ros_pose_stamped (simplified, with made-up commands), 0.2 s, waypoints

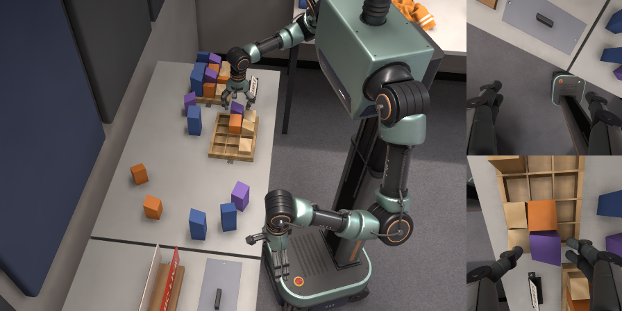R 311 -378 111, 1 0 -100, 92 -39 1, 67, tips 0 -43 145, 12 42 147, -12 42 147. L 403 341 222, 0 0 -100, 0 -100 0, 126, tips 0 75 145, 12 -74 147, -12 -74 147. Base. Camera 664 884 1365, -16 -62 -77, -97 26 0
right_pose: {position: {x: 0.3112, y: -0.3784, z: 0.1110}, orientation: {x: 0.834, y: 0.552, z: 0.004, w: 0.004}}
right_gripper: {position: 0.0673}
right_thumb: {thumb_x: 0.0000, thumb_y: -0.0427, thumb_z: 0.1451}
right_index: {index_x: 0.0115, index_y: 0.0418, index_z: 0.1468}
right_middle: {middle_x: -0.0115, middle_y: 0.0417, middle_z: 0.1467}
left_pose: {position: {x: 0.4032, y: 0.3410, z: 0.2221}, orientation: {x: 1.000, y: 0.000, z: -0.001, w: 0.001}}
left_gripper: {position: 0.1261}
left_thumb: {thumb_x: 0.0000, thumb_y: 0.0751, thumb_z: 0.1454}
left_index: {index_x: 0.0115, index_y: -0.0741, index_z: 0.1465}
left_middle: {middle_x: -0.0115, middle_y: -0.0741, middle_z: 0.1465}
base: {forward: 0.0000, left: 0.0000, turn_left: 0.000}

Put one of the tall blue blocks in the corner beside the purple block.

right_pose: {position: {x: 0.3284, y: -0.3799, z: 0.1392}, orientation: {x: 0.872, y: 0.489, z: 0.004, w: 0.004}}
right_gripper: {position: 0.0678}
right_thumb: {thumb_x: 0.0000, thumb_y: -0.0429, thumb_z: 0.1451}
right_index: {index_x: 0.0115, index_y: 0.0416, index_z: 0.1467}
right_middle: {middle_x: -0.0115, middle_y: 0.0425, middle_z: 0.1467}
base: {forward: 0.0000, left: -0.0001, turn_left: 0.000}
